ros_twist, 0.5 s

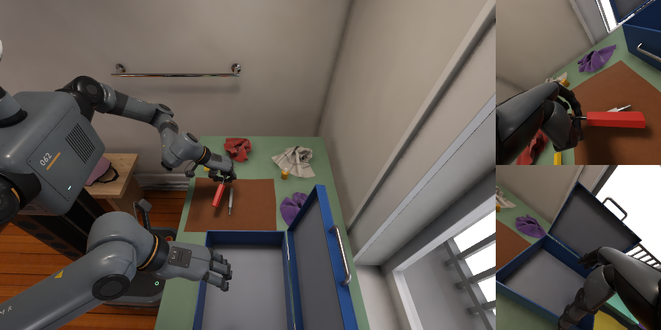R 539 -279 259, 0 0 -100, 100 0 0, 96, tips 17 -13 122, 29 106 123, 6 107 125, -18 107 121. L 536 99 91, 1 0 -100, -98 -22 -1, 0, tips 15 -37 106, 24 -53 108, 6 -45 63, -14 -42 56. Base. Camera 666 -450 825, -5 65 -76, 100 5 -2

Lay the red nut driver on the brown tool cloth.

right_twist: {linear: {x: 0.000, y: 0.000, z: 0.000}, angular: {x: 0.00, y: 0.00, z: 0.00}}
right_gripper: {position: 0.096}
right_thumb: {thumb_x: 0.000, thumb_y: 0.000, thumb_z: 0.000}
right_index: {index_x: 0.000, index_y: 0.000, index_z: 0.000}
right_middle: {middle_x: 0.000, middle_y: 0.000, middle_z: 0.000}
right_ring: {ring_x: 0.000, ring_y: 0.000, ring_z: 0.000}
left_twist: {linear: {x: -0.005, y: 0.005, z: -0.005}, angular: {x: -0.04, y: -0.14, z: 0.19}}
left_gripper: {position: 0.000}
left_thumb: {thumb_x: 0.000, thumb_y: 0.000, thumb_z: 0.000}
left_index: {index_x: 0.000, index_y: 0.000, index_z: 0.000}
left_middle: {middle_x: 0.000, middle_y: 0.000, middle_z: 0.000}
left_ring: {ring_x: 0.000, ring_y: 0.000, ring_z: 0.000}
cmd_vel: {linear: {x: 0.000, y: 0.000}, angular: {z: 0.000}}
